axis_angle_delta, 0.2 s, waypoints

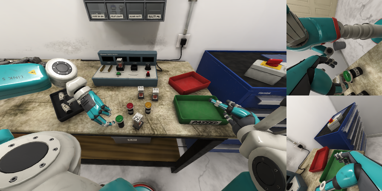R 358 -8 1046, 56 82 -14, 73 -56 -39, 63, tips 10 -8 81, 14 69 82, 3 70 83, -8 70 80, -19 69 68. L 179 238 975, 50 -29 -82, 50 87 0, 40, tips 9 -6 82, 15 -55 83, 4 -56 83, -7 -27 44, -14 -26 40. Camera 108 52 1227, 58 44 -69, 60 -80 0

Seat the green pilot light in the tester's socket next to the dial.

right position: 0.0 0.0 0.0; rotation: 0.74 -0.67 0.01 0.1
left position: 0.2 -0.1 -0.4; gripper: 4.0; thumb: 0.0 0.0 0.0; index: 0.0 0.0 0.0; middle: 0.0 0.0 0.0; ring: 0.0 0.0 0.0; little: 0.1 0.0 -0.1
